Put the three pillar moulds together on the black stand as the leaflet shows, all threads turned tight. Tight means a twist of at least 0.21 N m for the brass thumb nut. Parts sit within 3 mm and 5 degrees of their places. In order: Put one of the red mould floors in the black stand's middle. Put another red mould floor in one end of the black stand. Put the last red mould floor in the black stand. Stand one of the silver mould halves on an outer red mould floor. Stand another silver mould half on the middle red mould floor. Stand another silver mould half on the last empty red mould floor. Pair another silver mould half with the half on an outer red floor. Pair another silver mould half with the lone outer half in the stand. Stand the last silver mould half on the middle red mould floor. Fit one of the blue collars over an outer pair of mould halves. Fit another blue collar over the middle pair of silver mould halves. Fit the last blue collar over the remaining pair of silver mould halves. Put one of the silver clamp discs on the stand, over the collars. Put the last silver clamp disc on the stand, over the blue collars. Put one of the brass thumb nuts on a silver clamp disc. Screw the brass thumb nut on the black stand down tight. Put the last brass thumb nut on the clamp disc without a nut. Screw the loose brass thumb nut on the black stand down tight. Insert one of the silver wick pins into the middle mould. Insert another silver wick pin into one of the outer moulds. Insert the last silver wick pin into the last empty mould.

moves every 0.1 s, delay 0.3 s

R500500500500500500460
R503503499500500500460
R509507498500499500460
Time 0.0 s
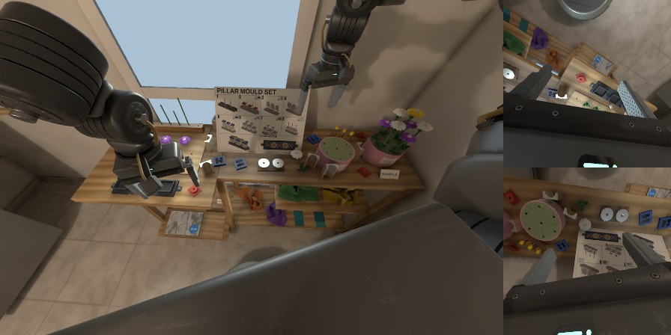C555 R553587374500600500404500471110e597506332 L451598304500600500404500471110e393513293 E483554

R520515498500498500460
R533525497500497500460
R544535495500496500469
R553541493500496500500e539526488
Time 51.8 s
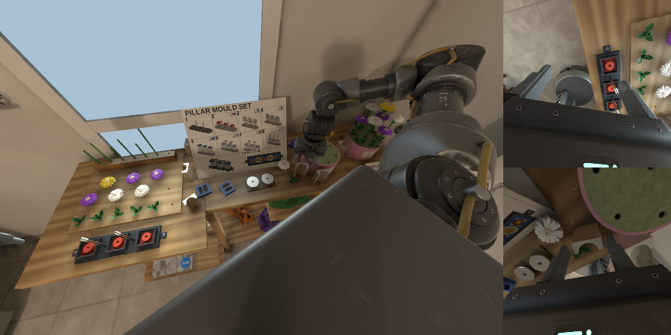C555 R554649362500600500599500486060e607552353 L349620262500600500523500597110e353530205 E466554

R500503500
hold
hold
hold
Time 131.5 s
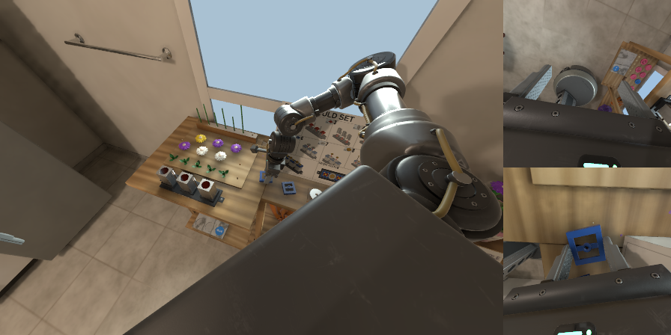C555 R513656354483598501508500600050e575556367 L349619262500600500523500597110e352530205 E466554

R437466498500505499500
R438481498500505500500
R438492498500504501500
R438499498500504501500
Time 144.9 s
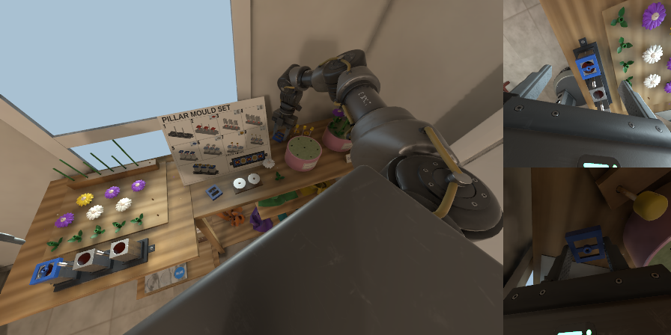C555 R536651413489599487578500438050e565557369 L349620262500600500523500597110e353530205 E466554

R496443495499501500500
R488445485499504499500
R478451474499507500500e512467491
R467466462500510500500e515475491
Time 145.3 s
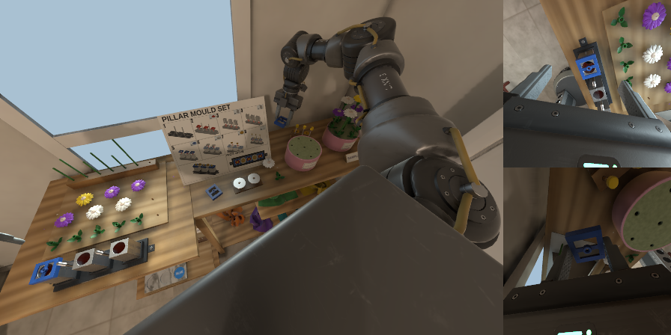C555 R535629413489599487578501437050e568544368 L349620262500600500523500597110e353530205 E466554

R460482453500513500500e511484493
R456494450499514500500e505491496
R454499451499514501500e494498501
R452501453499514501500e487502504
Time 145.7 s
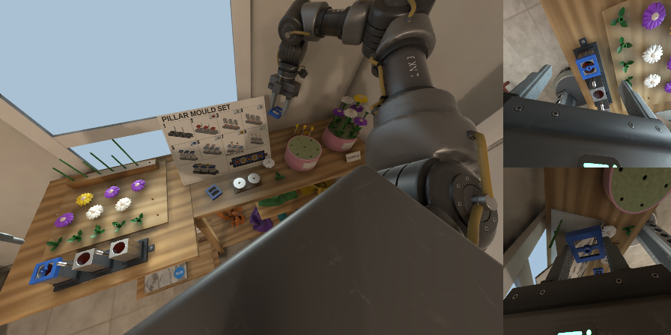C555 R524611400488599489570500428050e574531365 L349620262500600500523500597110e353530205 E466554

R451501453499514501500e478500505
R449500455499514501500e469498505
R448500456499514500500e460497505
R446501458499514500500e453498504
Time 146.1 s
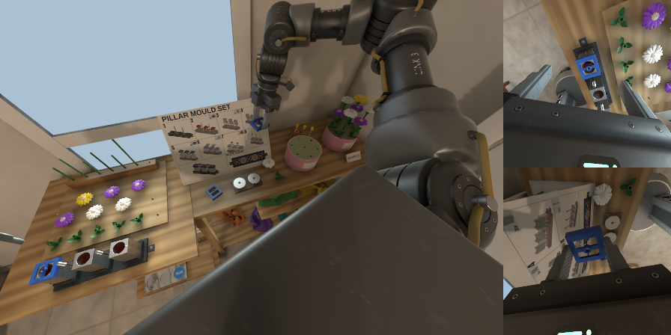C555 R502610377485599492551500414050e570529365 L349620262500600500523500597110e353530205 E466554

R445501461500514501500e449499502
R444500464500514501500e445498498
R443500466499514500500e441497494
R443500468499514500500e439498489
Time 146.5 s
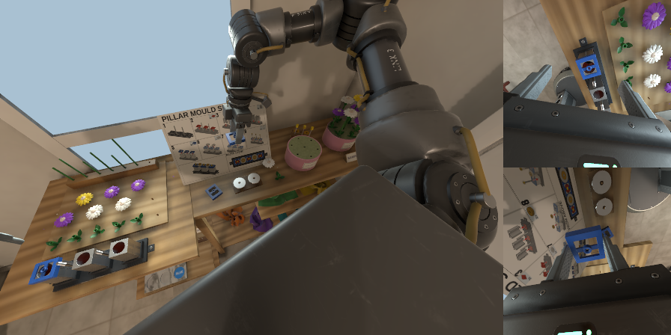C555 R480610359484599495532500405050e550527366 L350619262500600500523500597110e353530205 E466554

R441500470500514501500e438500484
R440500472500514501500e437502479
R438501473500514500500e438502474
R438509475500514500500
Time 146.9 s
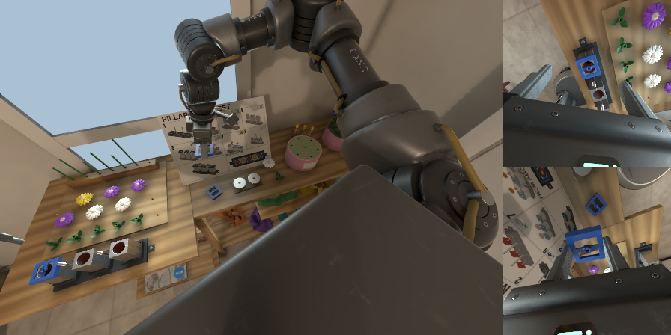C555 R458610346483599497514499401050e530527363 L350620262500600500523500597110e353530205 E466554

R440519477501513501500
R450530481501511501500
R461537486500509501500
R477531493500505501500
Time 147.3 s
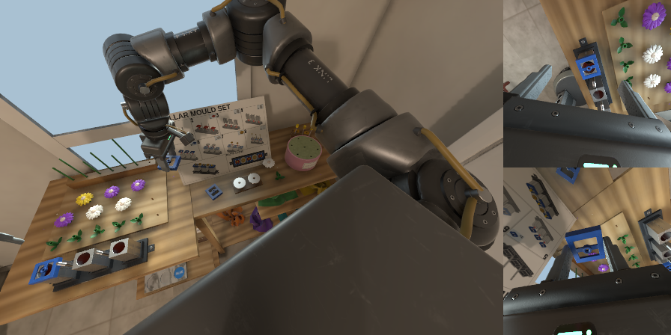C555 R428614333484599501490500400050e496531349 L350620262500600500523500597110e353530205 E466554

R491520498501502501500
R499510501
R501503501
hold
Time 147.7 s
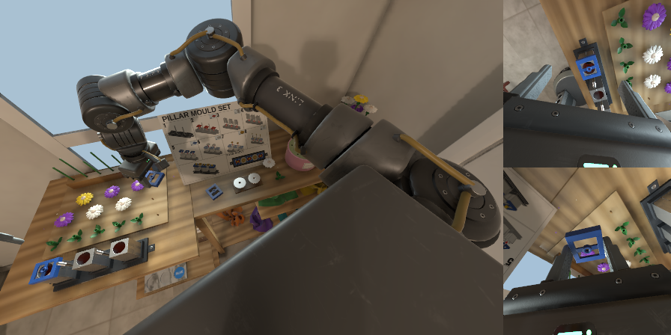C555 R417627329483599503481500402050e485541341 L350620262500600500523500597110e353530205 E466554

hold
B500500501
B500500508
B500500521
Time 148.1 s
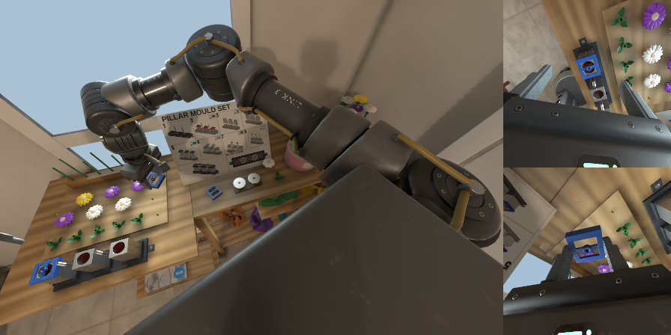C555 R416628329483598503481500402050e485542341 L350619262500600500523500597110e353530205 E466554

B500500537
R498499497 L499500497 B500500550
B500500560
L499500497 B500500566
